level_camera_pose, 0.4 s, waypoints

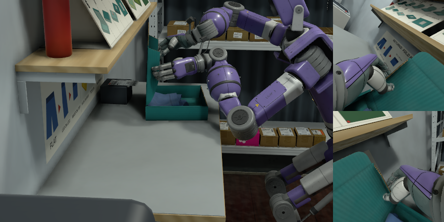R -31 460 2023, -72 59 -35, -43 1 90, 21, tips 15 31 124, 21 70 125, 4 64 125, -12 62 122. L -29 462 1804, -89 23 39, 39 -2 92, 26, tips 15 -29 124, 21 -70 125, 4 -70 125, -13 -65 122. Base. Camera 655, 0 33 94, 100 -1 0
R492615756428559465457501590021t500500500i500500500m500500500r500500500 L493615701411523539539498592026t500500500i500500500m500500500r500500500 B500500500

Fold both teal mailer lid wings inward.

R493615752431559459450502586031t500492500i500497498m500507500r500508500 L493616704414524546547498588023t500505501i501500499m500497499r500494500
